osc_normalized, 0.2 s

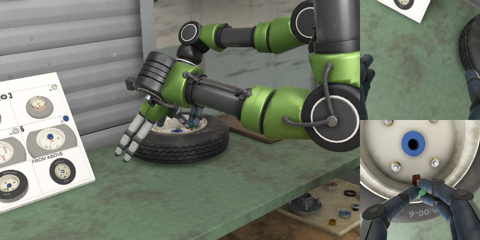R 648 -49 96, -1 -15 -99, 0 -99 15, 0, tips 0 -10 145, 12 6 146, -12 7 146. L 509 221 152, 58 0 -81, 28 -94 20, 126, tips 0 76 145, 12 -74 147, -12 -74 146. Base. Camera -344 849 505, 72 -63 -29, -66 -75 -4

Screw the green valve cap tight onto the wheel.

[0.008, -0.006, 0.001, 0.008, -0.001, -0.685, 1.00, 0.000, 0.000, 0.000, 0.000, 0.000, 0.000, 0.000, 0.000, 0.000, 0.000, 0.000, 0.000, 0.000, 0.000, 0.000, -1.00, 0.000, 0.000, 0.000, 0.000, 0.000, 0.000, 0.000, 0.000, 0.000, 0.000, 0.000, 0.000]
